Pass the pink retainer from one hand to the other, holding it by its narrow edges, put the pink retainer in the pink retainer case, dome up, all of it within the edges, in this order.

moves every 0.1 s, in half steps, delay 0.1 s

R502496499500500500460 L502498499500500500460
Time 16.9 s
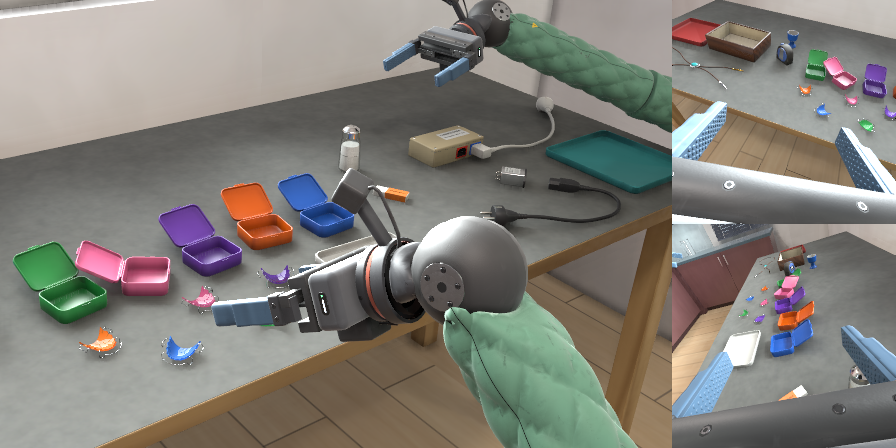C527 R541623627431526433432505573110e698651664 L491614428426544550560513579110e606669338

R498496491497500497460 L500502510500500500460
R494494482494500492460 L493508527499500498460
R486492472489502487465 L486518550498498493481
R478488462483502484500 L479526569498498491500
R476486453480502481500 L476532583498500491500
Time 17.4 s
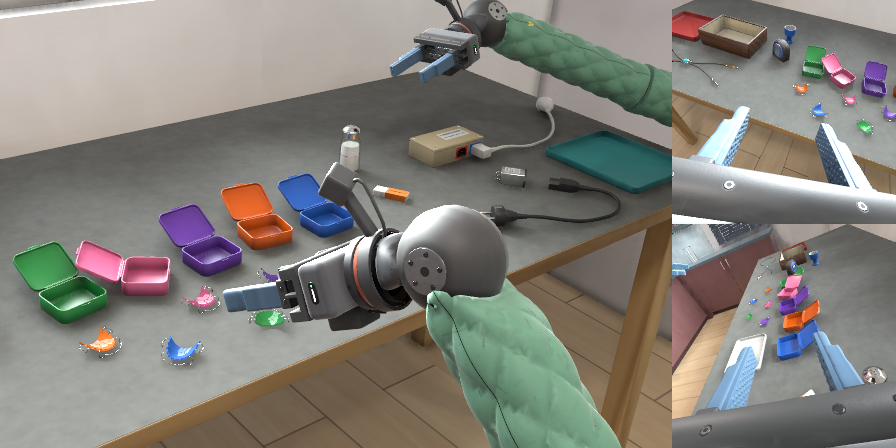C527 R539622623432527432433515573058e696648666 L489617437427548549560512579068e602670342

R474486448479502478500 L474534588496500491500
R472484446479502476500 L473538592496498491500
R474484446479502476500 L473536592496498491500
R474484446477502476500e457428524 L475536593497498489500e450508585
R474484448477504476500 L475534593496498491500e452506587
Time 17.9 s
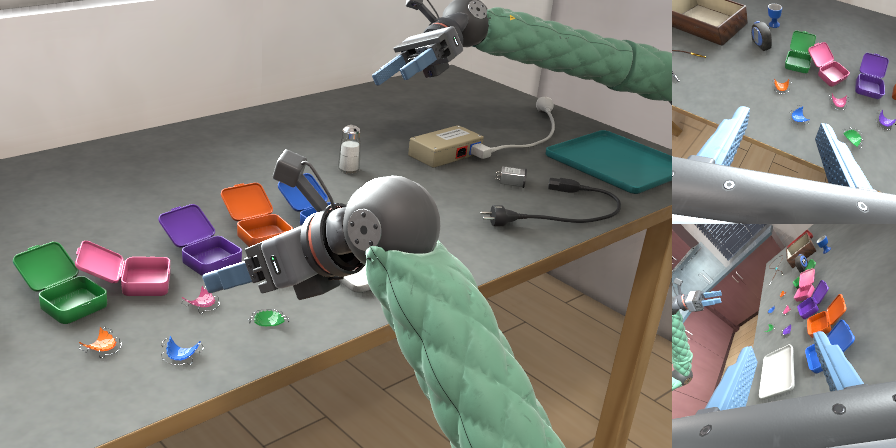C527 R530620609437527427441544568058e687634672 L481628462431556546560509579068e589672360

R474484448479504476500 L473536594496498491500e454502586
R475484444479502476500 L473536594497498489500e454498586
R478484454480502481500 L479530579496498491500e463496573
R487490470487502486500 L485520554497500495500e477498552
R494490476490500491500e473436508 L491510537499500498500
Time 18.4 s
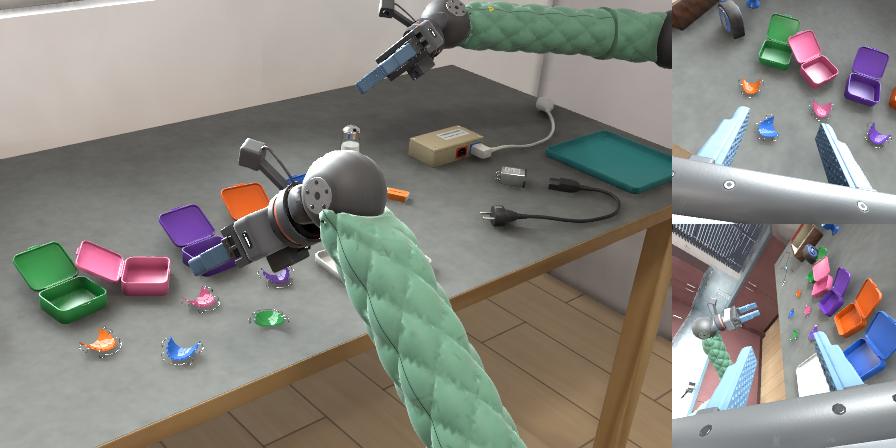C527 R522617596440525424454567558058e676614677 L474637486436564543560507580068e578672381

R497490477492500492500e470424505 L494510532499500496500
R497490477492500492500e468384505 L492510533499500496500
R498490483492500492500e465352500 L490510533499498496500
R499492487492502490500 L489514534
R498488483492502492500 L491510535499500498500
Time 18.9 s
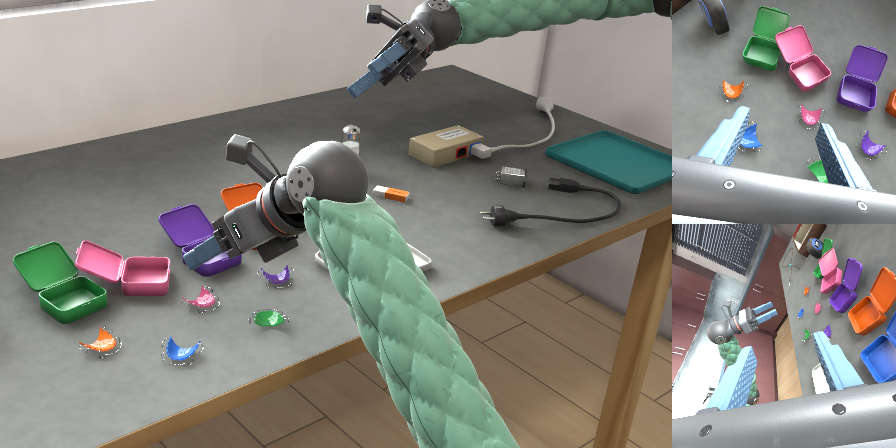C527 R518616591442523422460575552058e669588678 L471641496438567542559505580068e574672390

R498492481492502492500 L493510537499500496500
R497492481492502490500e467452492 L491512537499500496500
R495490478490500489500e460444488 L490516539499500496500
R486488466485502484500e445440482 L483530553498498493500
R478486454482502479500 L479546571495498486500
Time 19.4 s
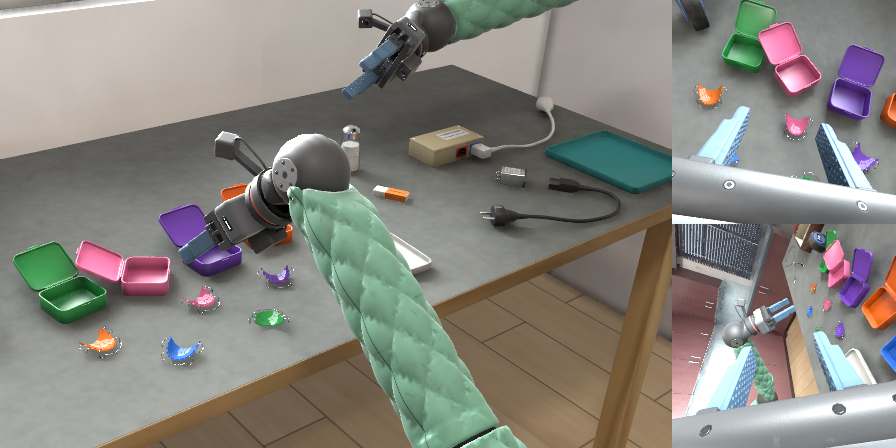C527 R515614585443521421468583545058e662575677 L468646507441570540560504580068e571670399

R478488454482502479500 L480556557494498484500
R481488460483502484500 L489562534492496482500
R489488470486502488500 L497554514494496484500
R495488480492500492500 L499534504496498491500
R500490490497500495500 L500514498499500496500
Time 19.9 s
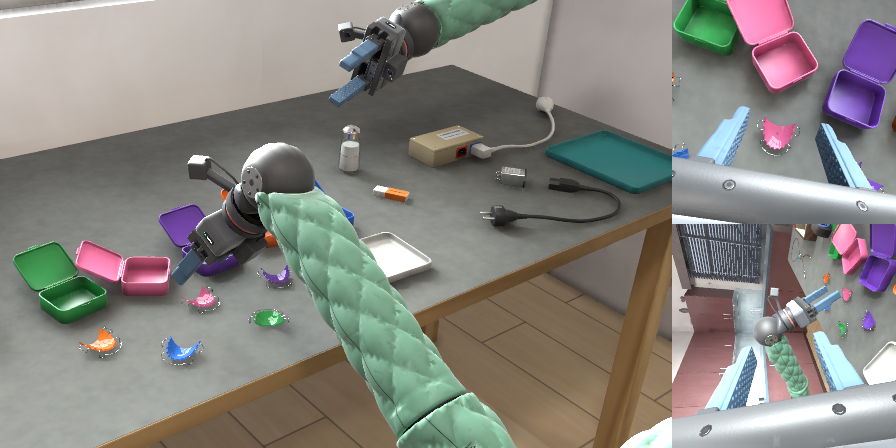C527 R509612575445518419483593532058e650566673 L464662518451580534558500582068e567669412

R501494496
hold
L502496499
hold
R504496499
R506494499 L503496497
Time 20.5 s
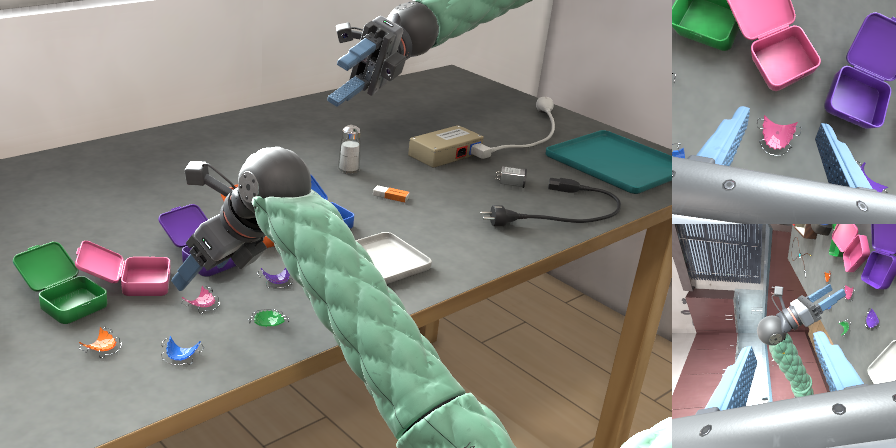C527 R509612575445518418484594532058e649565672 L464663518452581534558500582068e567669413

R509492498 L503494497
R507492498 L503494497e501500515
hold
hold
L502498499
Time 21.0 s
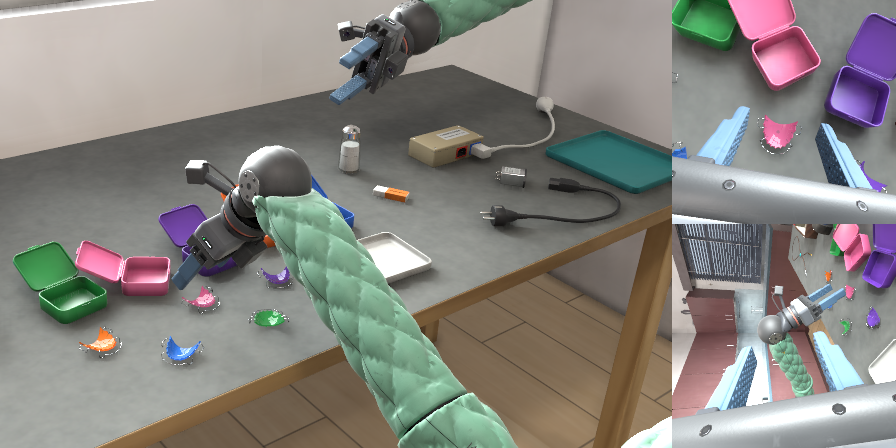C527 R510611574445518418484594532058e649565672 L464663518452581534558500582068e568669413

L502498499500500500497
L498514501
L495530503
L495536503
L498534501500498502500
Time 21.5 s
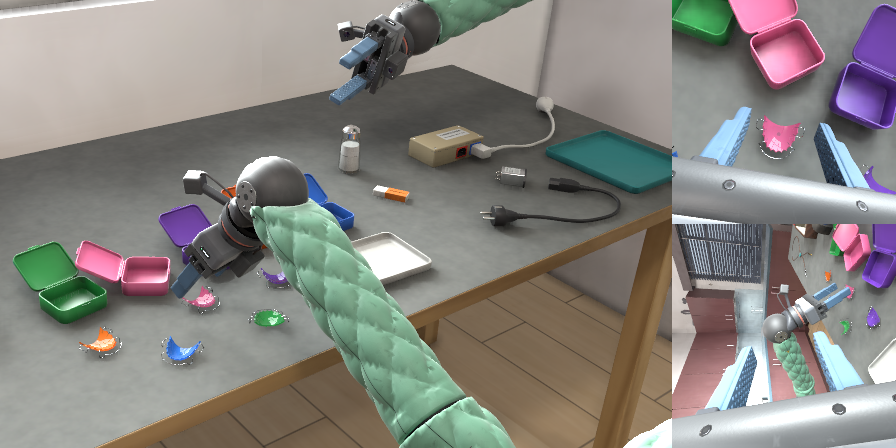C527 R510611574445518418484594532058e649565672 L463668519452581534558500582065e568670414

L500526500
L500512498
L502504499500500500497
L502498499500500500497
L502496499
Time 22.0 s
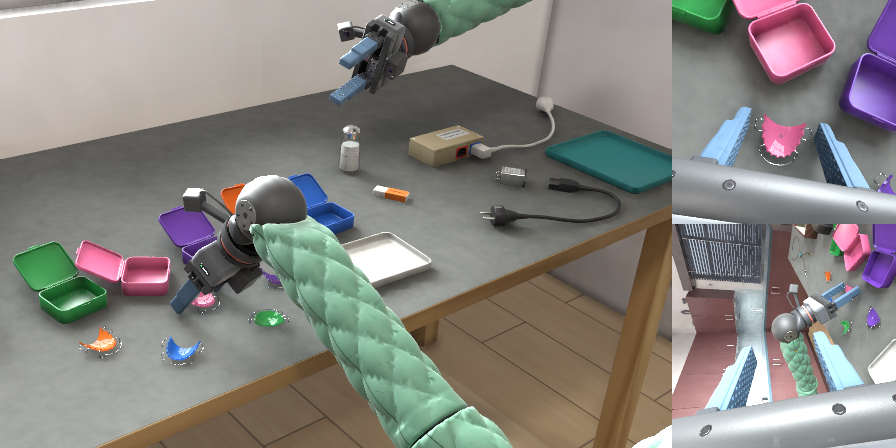C527 R510611574445518418484594532058e649565672 L463673519452581533557500582065e570672414

hold
L502498499500500500497
hold
L502496499500500500497
hold
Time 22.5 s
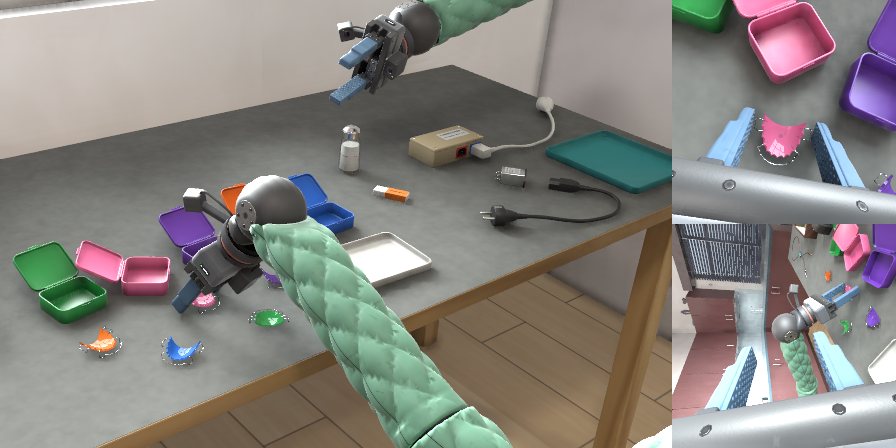C527 R509611574445518418484594532058e649565672 L463673519452581533557500582056e570672414

L502496499500500500497
hold
R503494497498500500500 L502494499502500500497
R497492487495500495500 L503482497504502501500
R488490474490502489500 L505466497504502501500
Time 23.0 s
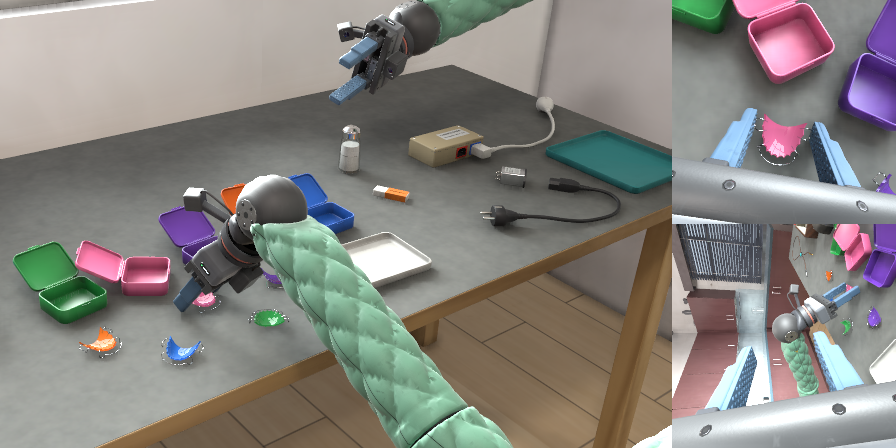C527 R509611574445518418485594531058e649565672 L463673519452581534557500582054e570672414

R479486460485502484500 L507446496508502500500e494492507
R471486450480502481500 L510426494512504501500e493492504
R467484442479502478500 L512408493518506502500e492488500
R466484438478502474500 L510394492524508504500e490486498
R464480436476504473500 L508392492530512503500e494490499
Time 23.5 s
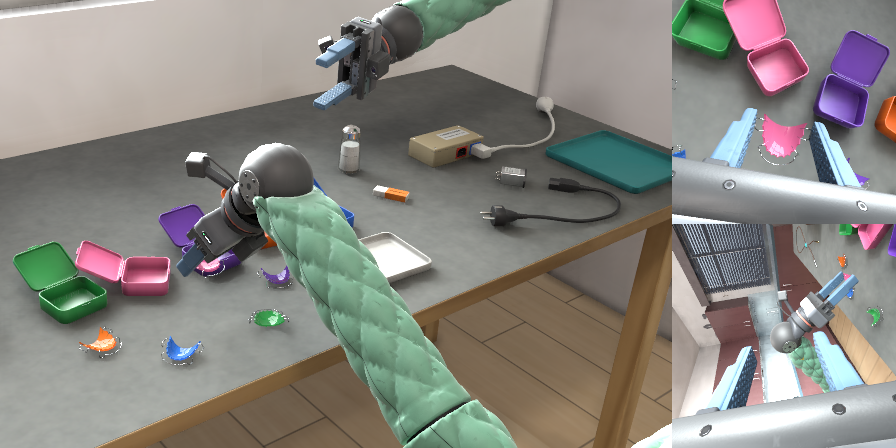C527 R501608562447514416503599514058e637561668 L465655518452576545560491579054e569670412

R464480438475504475500 L503402488534512504500e498498501
R462480437474504473500 L501410488536512505500e501504504
R462482435474502473500 L498416489536514505500e502504509
R464482438475502475500e425484455 L498416489536514505500e501504513
R464482438475504475500e425466447 L499416487536512505500e500502516
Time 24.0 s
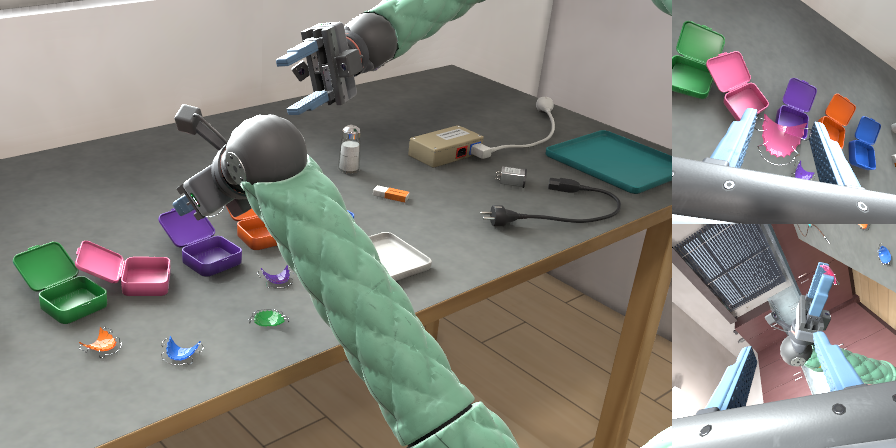C527 R490604545447506415528596490058e620559660 L464630515457556571570470565054e569670410

R464480436476504473500e425458438 L501416488536512505500e499502520
R462480435476502473500e424458432 L499414485536512505500e498500524
R460482435475502475500e425476436 L499416485536512505500e497500528
R458484434475504475500 L501416488534512504500e496498532
R462488437479504478500 L501428488530510503500
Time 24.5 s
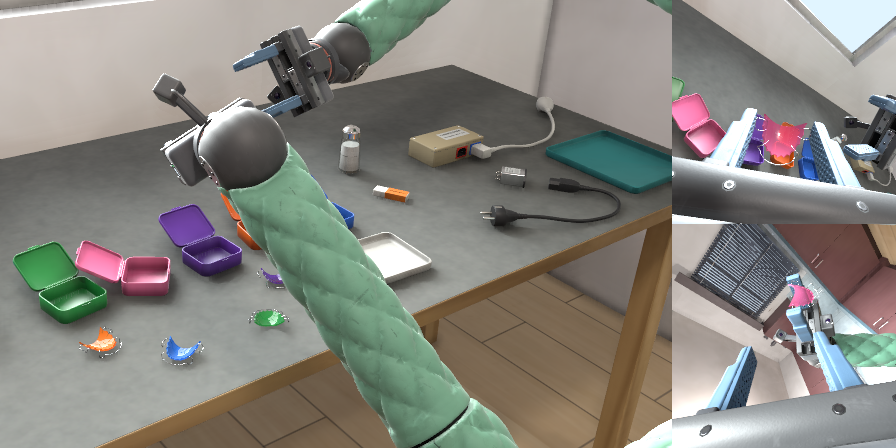C527 R478600527446499416549581468058e602549646 L464607512465527590577454544054e569671414

R465488440484502482500 L500436490526510502500
R473490452489502487500 L500450490520508503500
R483494467492502492500 L502466492514504501500
R494496484 L503482495508502500500
R499496494
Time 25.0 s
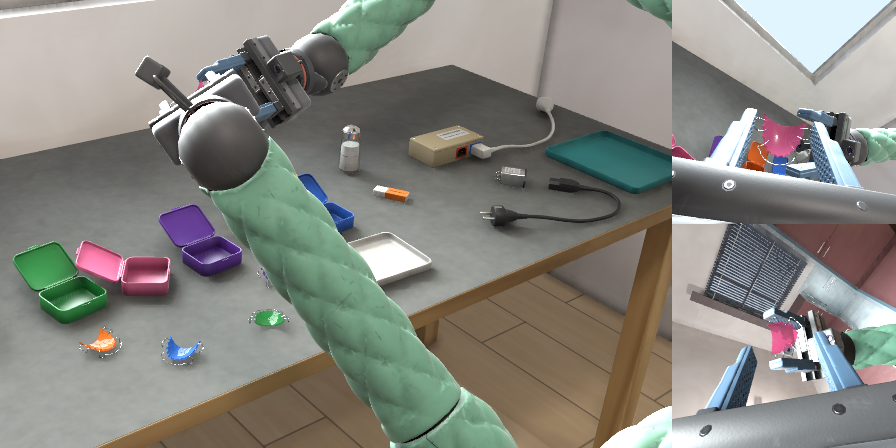C527 R470599515444496417559569457058e591550637 L463595510471510595580448529054e568670419

R502496499500500500500
hold
hold
R503498497
hold
R498496489500500500497
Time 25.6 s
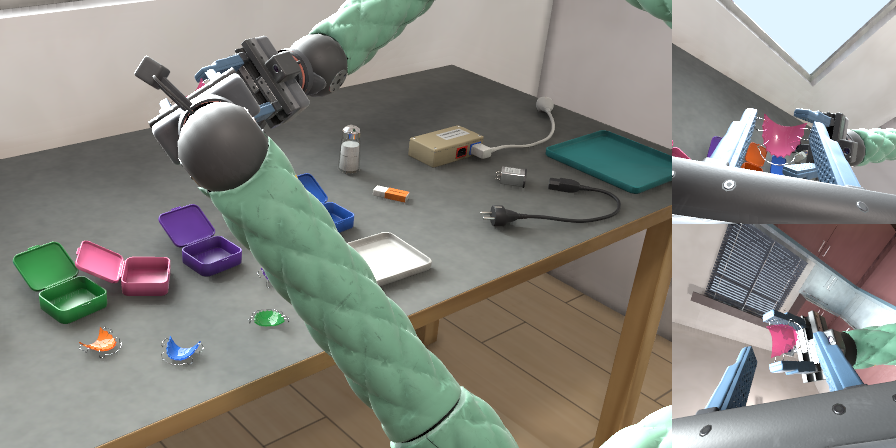C527 R470599515444496417559569457058e590550637 L463595510472509595581448529054e568670420

R489496477502500500500
R484496465 L503496497
R482496463502502500497
R484494471
R492494482500500500500
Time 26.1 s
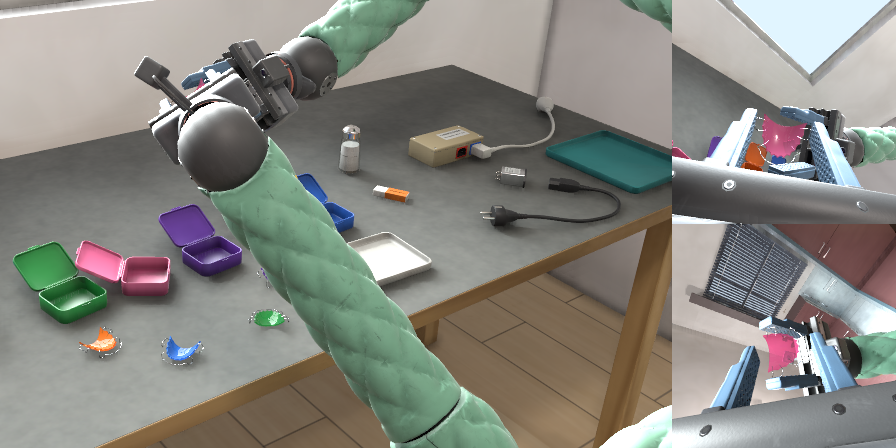C527 R466599509444497417558569458052e586550632 L463595510472509595581448529054e568670420

R498496489
hold
L502496499
R503496497500500500497
hold
hold
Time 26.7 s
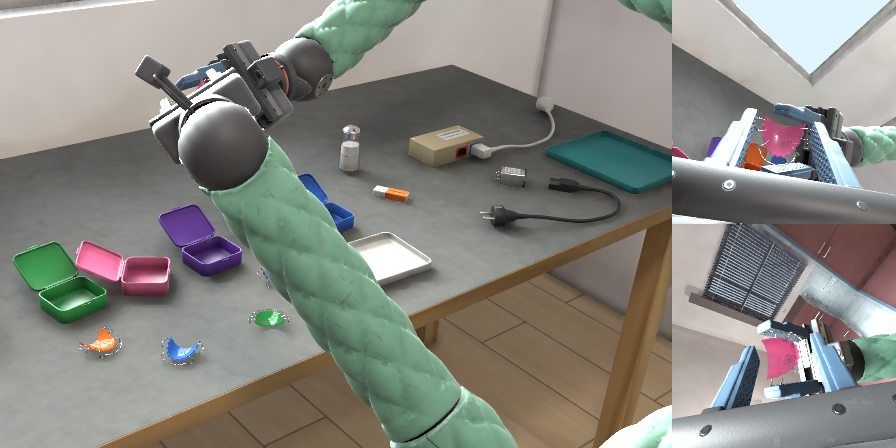C527 R465599507444497417559569458052e584550630 L463595510472509595581448529054e568670420

R502496499500500500497
hold
R502496499500500500497
hold
R503498497500502502497
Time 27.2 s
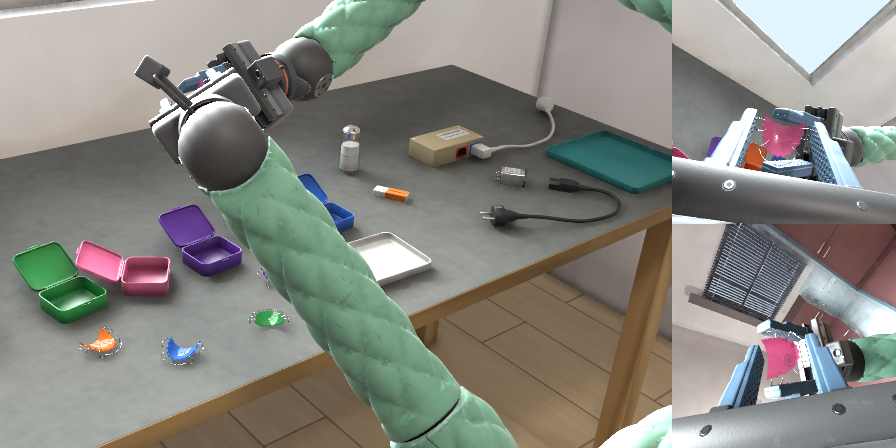C527 R465599507444497417559569458043e584550630 L463595510472509595581448529054e568670420

hold
R500496498500500500497
hold
R502494499500500500497
hold
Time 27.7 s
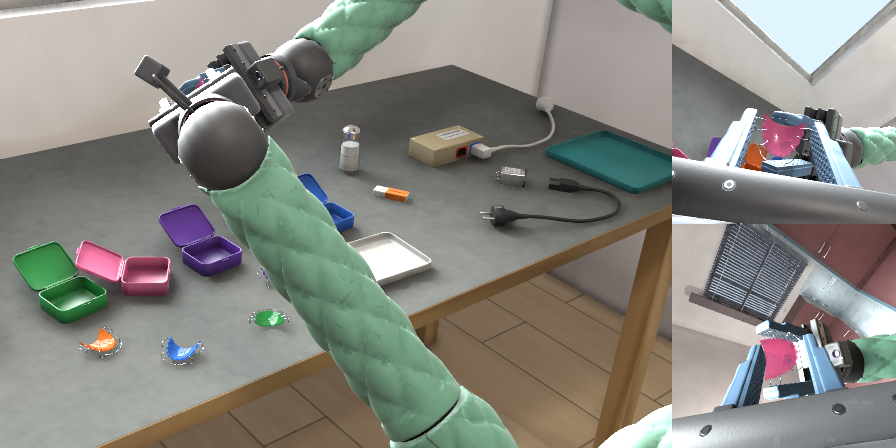C527 R465599507444497417559569458039e584550630 L463595510471509595580448529054e568670420

hold
hold
hold
L503498497500500502522
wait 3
R503498497
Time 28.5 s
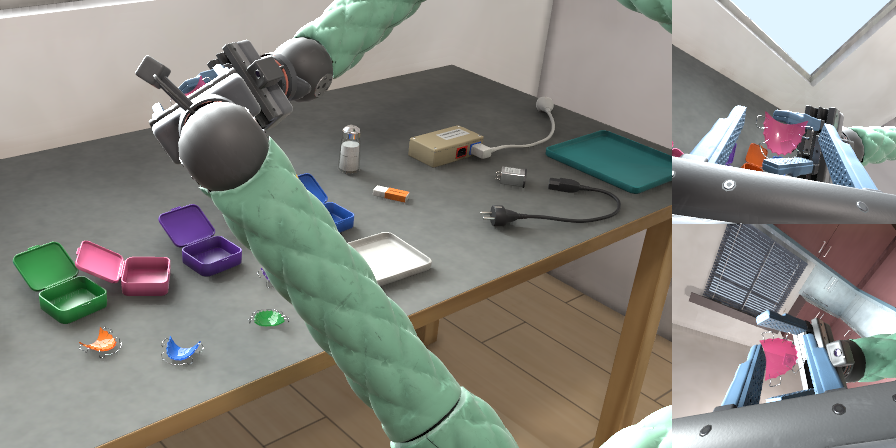C527 R465598507444497417559569458039e584550630 L463595510471509595581449529076e568670420

hold
R503500503 L504496491
R502506515502500500500 L509494482
R499508520508500502500 L512494468
R496506517515496506500 L515492456e506506485
R495502511524494510500 L519492447498498500500
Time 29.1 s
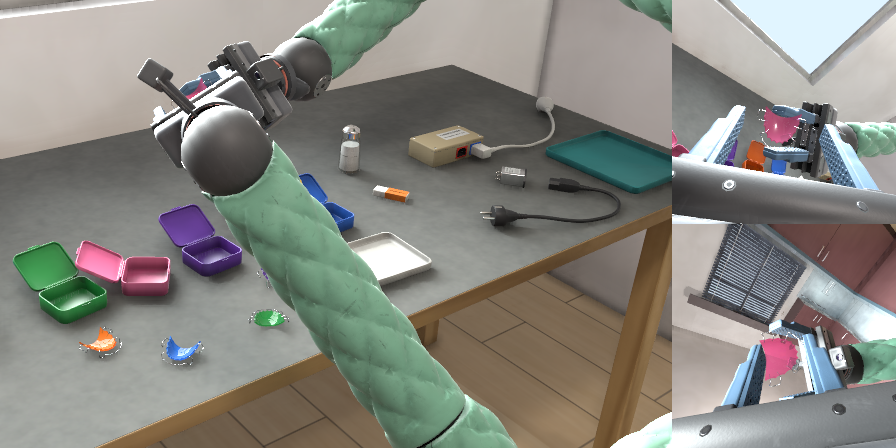C527 R464601511444499417558571460039e585550631 L465594505471509595581449529076e569671417

R494502509530494511500 L524490446496496499500
R492500506532492512500 L525488447492494500500
R490500506534492512500 L527488447487492501500
R490500506534492512500 L528488453484490500500
R490500508534494512500e487460452 L528488462484488500500e499492463
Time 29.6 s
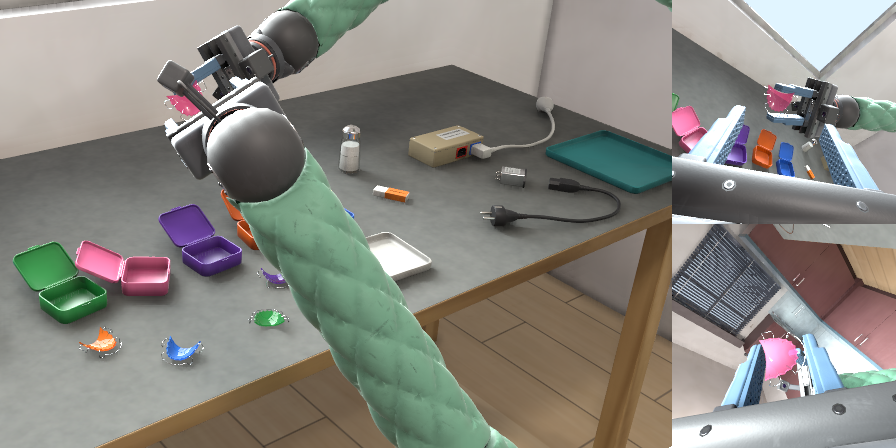C527 R462602514450517415551585487039e586536623 L471592491466516593579451537076e571672406

R490498508536494513500e488470458 L527488465484488500500e499490469
R491500510534492512500e486472457 L526488469484488500500
R490498508534492512500e485478461 L524486469484488500500
R490500506536492513500e484492471 L525490467482488500500
R490498506534494512500e484504480 L525490467482488500500
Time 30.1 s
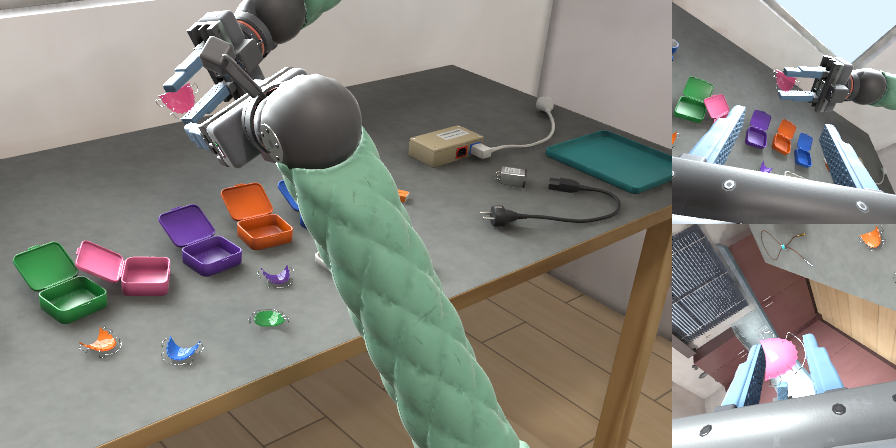C527 R458602516452538421541589519039e586525615 L477590482455530584573459554076e571669395

R490498508532494512500e483508484 L526488469484488498500
R490498508534492512500e481510485 L524488471484488498500
R490496508536492513500e481510485 L525488467484486500500
R489498510534492512500e481516487 L527490467484488500500
R490498508534492514500e478520488 L527488467484488500500
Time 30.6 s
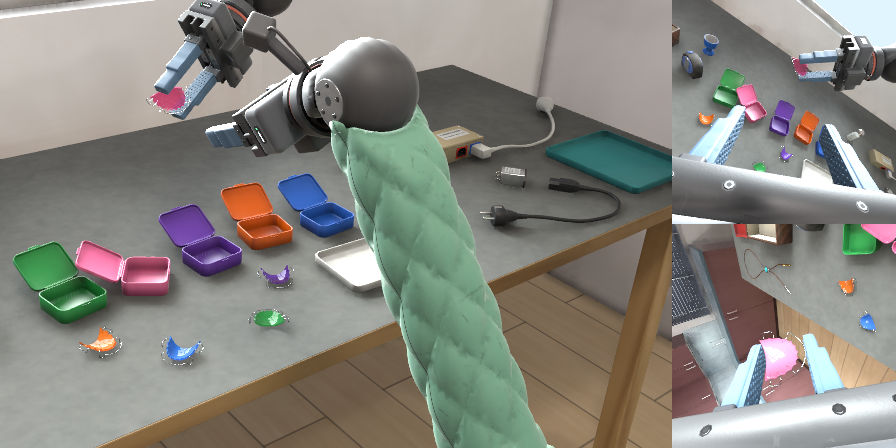C527 R455603519452556433528583549039e586524614 L483588474446543572566468568076e570664385

R489498510534494514500e478520488 L524486469484488500500
R489496510534494512500e476520488 L524488469484488500500
R489496510534492512500e474524488 L525488467482488500500
R488494507534492512500e474526489 L527488467482488500500
R487496509534492512500e474528489 L527488465484488498500
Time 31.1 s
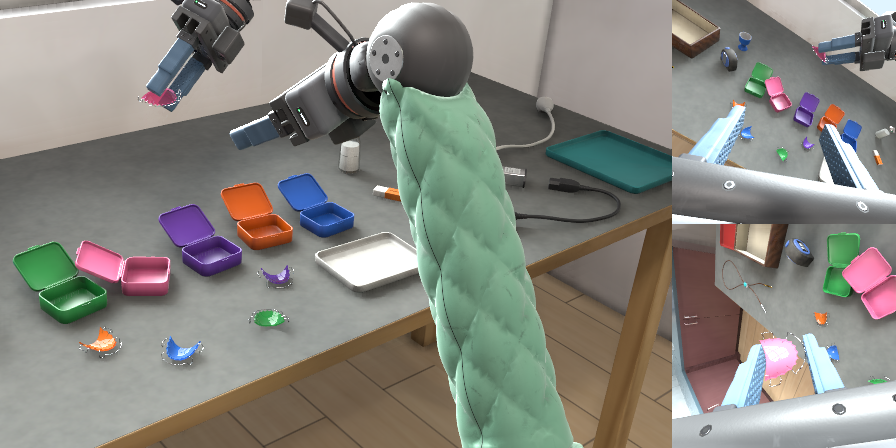C527 R451603522449569449515566574039e584525613 L489585466438553558557480580076e569657376

R487494511534492514500e474528489 L527488467484488498500
R489496510534492514500e474530489 L525488467482488500500
R489494510534494514500e472532489 L527486467484488500500
R489492512534494512500e472532487 L526488469484488500500
R487492511536492513500e470534487 L523488473485488501500e500466465
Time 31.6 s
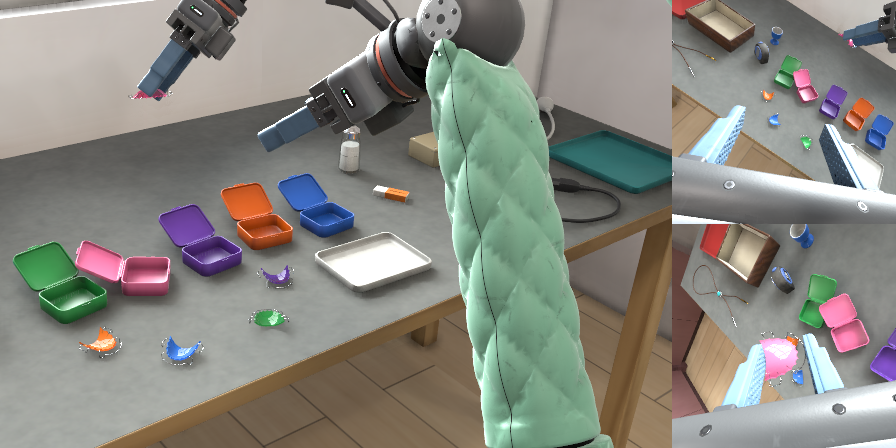C527 R447602525443576468503540591039e582529613 L496583457432561541547493588076e569649368

R487492509534492514500e470534487 L517490480490492500500e503462462
R487494509534494514500e470534487 L512492484492496498500e504468466
R489494510532494512500e470534487 L508494492496498499500e503482480
R489492510526494511500e472532487
R492494508520496509500e476528488
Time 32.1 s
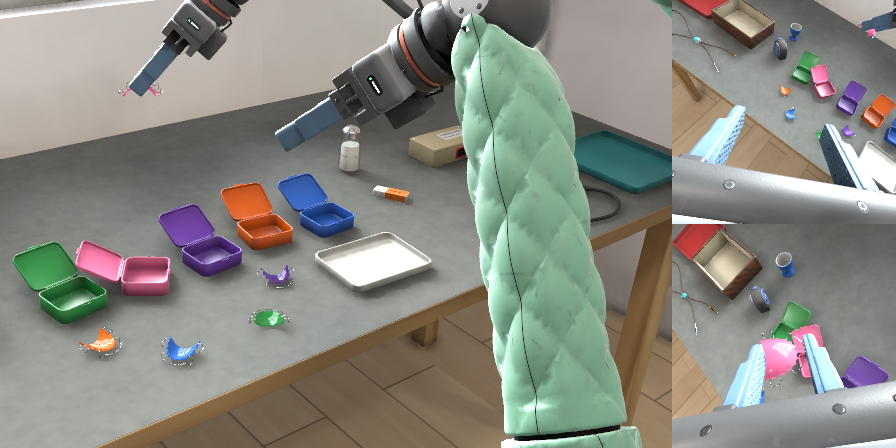C527 R443601528436576488493510599039e578535612 L498582453430564532542500591076e569640360

R497494505515496506500e479524487
R500494502509498504500
R502496500
hold
hold
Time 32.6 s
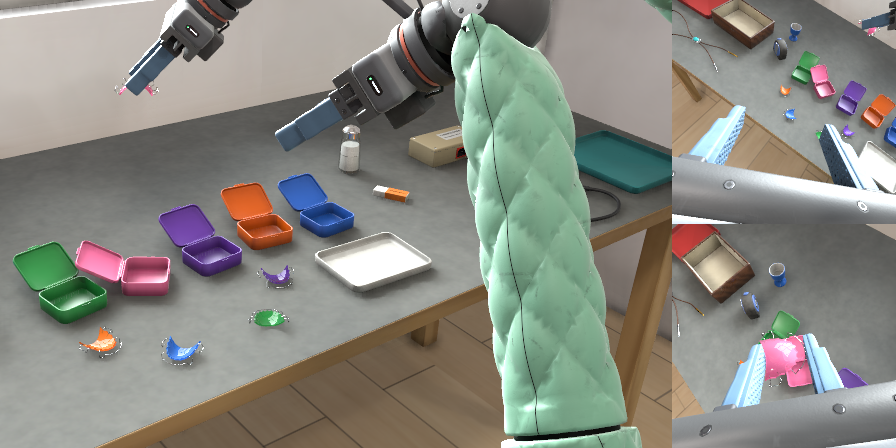C527 R442600529433574494491500600039e577537612 L499582453430564532542500591076e569640359

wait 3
R502498500 L504498501
hold
hold
L502496500
R502496499
hold
R502502499e484524490 L502502499
R502510500e484532490 L502510499e500518502
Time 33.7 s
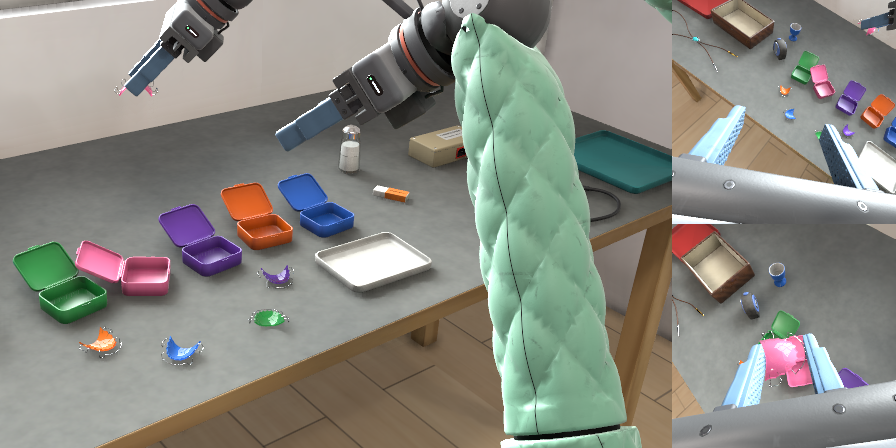C527 R442601529433574494491500600039e577537612 L499582453430564532542500591076e569640360

R502520500e484538488 L502520500e500526502
R502528499e484544488 L502528500e499536504
R502536499e484552488 L502538499e501546502
R502544500e484556488 L502544499e504550501
R502548500e484556488 L502548500e504552501
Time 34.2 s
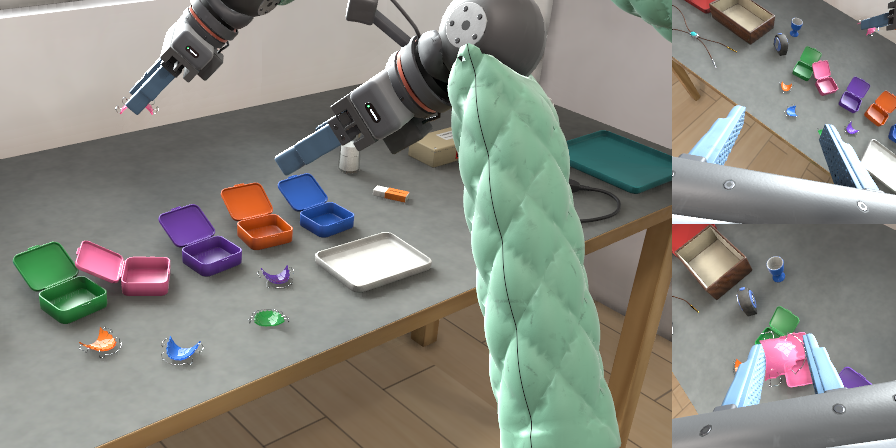C527 R442608529433574494491500600039e576545612 L499589453430564532542500591076e569647359

R504544499e484556488 L504544501e504550501
R504538499e486554488 L504540499e501548502
R504538501e486554488 L502538499e499548504
R502540500e486556488 L502542500e501550504
R502538499e484556488 L502538500e501546504
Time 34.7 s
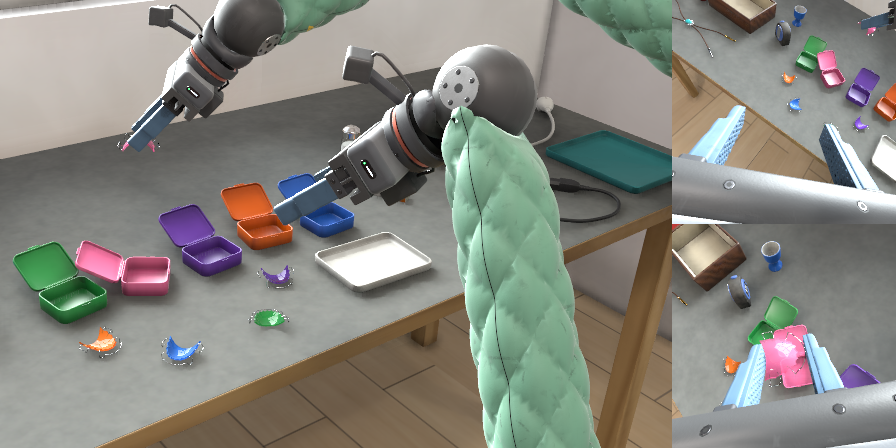C527 R442621529433574494491500600039e576556612 L499602453430564532542500591076e570660359

R502534499e486552488 L502534499e500542502
R502540500e486552488 L502540499e501548502
R502540500e486554488 L502540499e501548502
R502540499e486556488 L502540500e501548502
R502536499e486554488 L502536500e499546504
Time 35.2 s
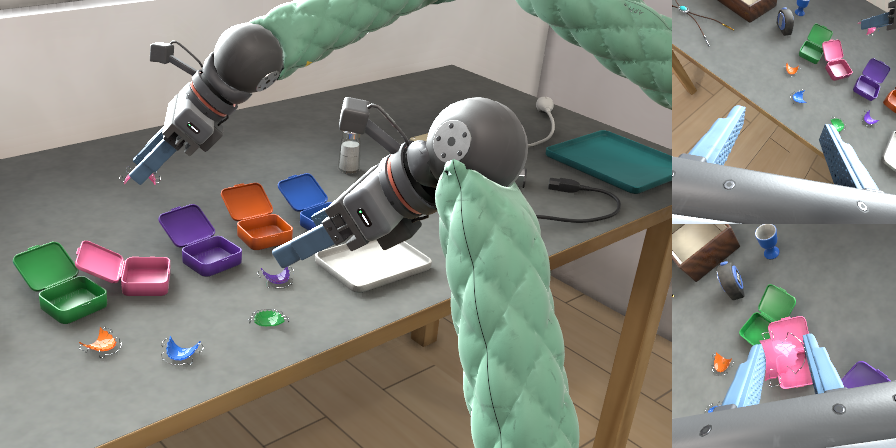C527 R442633529433574494491500600039e576568612 L499614453430564533542500591076e570671359

R502538500e486554488 L502538500e499548504
R502538500e488554489 L502538499e501548502
R504542499e486556488 L502544499e501552502
R502538499e486556488 L502540500e501548502
R502540500e486556490 L502542500e501548502
